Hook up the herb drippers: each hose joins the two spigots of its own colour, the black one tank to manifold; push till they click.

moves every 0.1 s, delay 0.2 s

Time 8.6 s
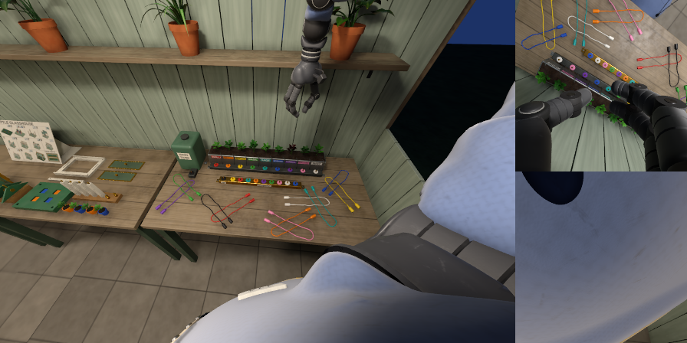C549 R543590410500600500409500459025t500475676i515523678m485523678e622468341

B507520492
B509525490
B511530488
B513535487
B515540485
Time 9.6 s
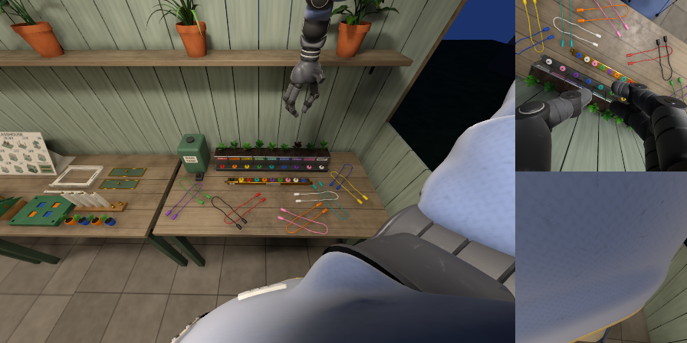C549 R542590410499600500409499459025t500475676i515523678m485523678e619468340

B523561476
B524564475
B525565475
B526566474
B526567473
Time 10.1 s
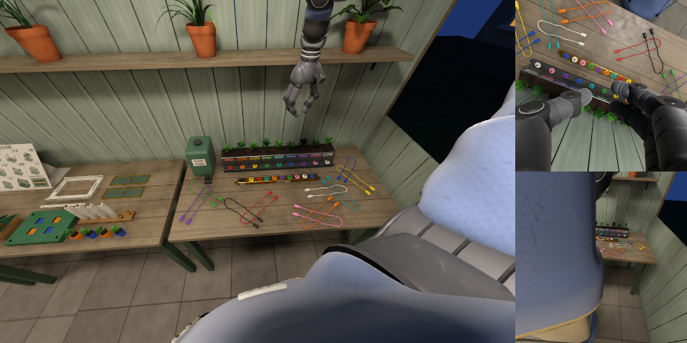C549 R542590411499600500409500459025t500475676i515523678m485523678e619468340

B526568473
B526567473
B525567474
B525566474
B525564475
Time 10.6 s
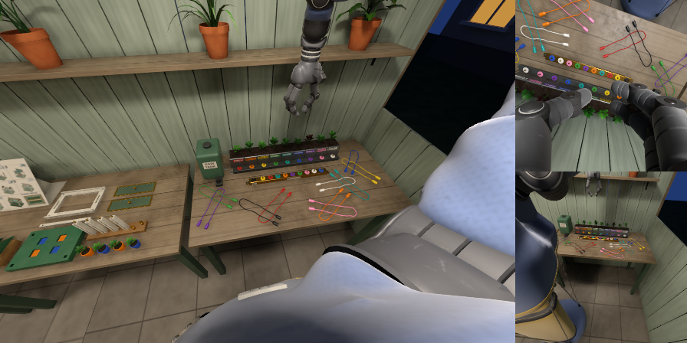C549 R543590411500600500409500459025t500475676i515523678m485523678e619468340

B524562475
B523560476
B522558477
B520555478
B519551480
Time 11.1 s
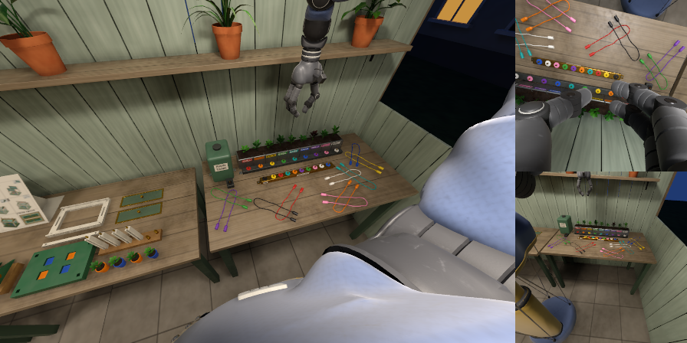C549 R543590411499600500409500459025t500475676i515523678m485523678e620468340

B518547482
B516543483
B514538485
B513533487
B511529488
